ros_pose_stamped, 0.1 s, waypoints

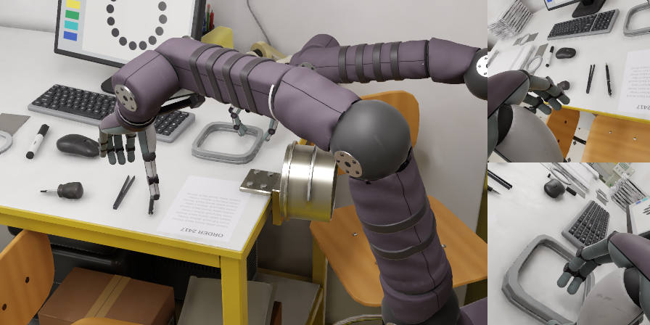R 778 108 45, 11 11 -99, 70 70 16, 40, tips 15 14 140, 24 69 141, 6 69 141, -9 32 70, -22 32 63. L 478 481 215, 0 0 -100, -100 0 0, 114, tips 15 24 137, 21 -109 141, 4 -109 141, -13 -110 136, -28 -111 118. Camera -652 835 965, 76 -37 -53, -45 -89 -2
right_pose: {position: {x: 0.7776, y: 0.1081, z: 0.0448}, orientation: {x: 0.380, y: 0.921, z: 0.074, w: 0.031}}
right_gripper: {position: 0.0400}
right_thumb: {thumb_x: 0.0149, thumb_y: 0.0145, thumb_z: 0.1399}
right_index: {index_x: 0.0241, index_y: 0.0695, index_z: 0.1410}
right_middle: {middle_x: 0.0062, middle_y: 0.0694, middle_z: 0.1406}
right_ring: {ring_x: -0.0089, ring_y: 0.0321, ring_z: 0.0704}
right_little: {little_x: -0.0224, little_y: 0.0318, little_z: 0.0629}
left_pose: {position: {x: 0.4777, y: 0.4806, z: 0.2151}, orientation: {x: 0.707, y: -0.707, z: 0.000, w: 0.001}}
left_gripper: {position: 0.1142}
left_thumb: {thumb_x: 0.0150, thumb_y: 0.0244, thumb_z: 0.1374}
left_index: {index_x: 0.0211, index_y: -0.1093, index_z: 0.1406}
left_middle: {middle_x: 0.0040, middle_y: -0.1093, middle_z: 0.1405}
left_ring: {ring_x: -0.0126, ring_y: -0.1100, ring_z: 0.1359}
left_little: {little_x: -0.0281, little_y: -0.1111, little_z: 0.1181}

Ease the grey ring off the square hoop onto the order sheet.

right_pose: {position: {x: 0.7775, y: 0.1084, z: 0.0337}, orientation: {x: 0.380, y: 0.921, z: 0.074, w: 0.030}}
right_gripper: {position: 0.0391}
right_thumb: {thumb_x: 0.0149, thumb_y: 0.0144, thumb_z: 0.1399}
right_index: {index_x: 0.0241, index_y: 0.0697, index_z: 0.1410}
right_middle: {middle_x: 0.0062, middle_y: 0.0694, middle_z: 0.1408}
right_ring: {ring_x: -0.0089, ring_y: 0.0322, ring_z: 0.0706}
right_little: {little_x: -0.0224, little_y: 0.0318, little_z: 0.0624}
left_pose: {position: {x: 0.4774, y: 0.4808, z: 0.2149}, orientation: {x: 0.707, y: -0.707, z: 0.000, w: 0.000}}
